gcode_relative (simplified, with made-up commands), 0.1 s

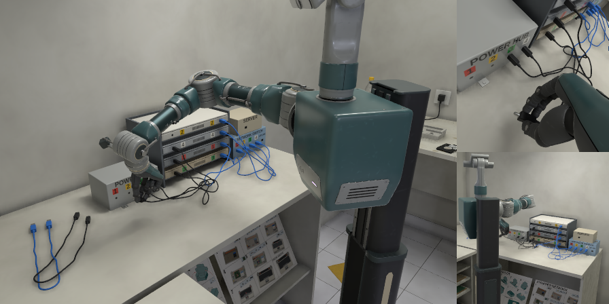R 499 -329 86, 23 1 -97, -56 -81 -15, 8, tips 15 35 124, 24 58 125, 7 59 125, -10 42 56, -22 42 51. Base. Camera 408 691 639, -17 -91 -38, -98 18 -1

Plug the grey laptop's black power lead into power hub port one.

G91 G1 X5.6 Y-1.2 Z-6.2 A0.8 B-1.0 C-5.2 S0.0
